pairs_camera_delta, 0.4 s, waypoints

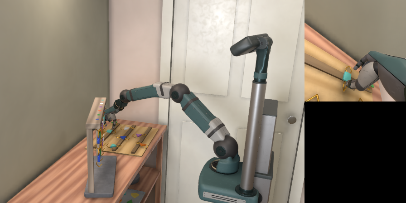R -255 143 2007, -2 92 38, -87 -20 45, 24, tips 15 20 124, 15 75 125, 7 43 74. Base. Camera 798, 3 -95 -30

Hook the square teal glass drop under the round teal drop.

position x=-3 y=+24 z=+4 rotation rx=+0.2 ry=-0.4 rz=+0.1 grip=-1 thumb thumb_x=+0 thumb_y=+0 thumb_z=+0 middle middle_x=+0 middle_y=+0 middle_z=+0
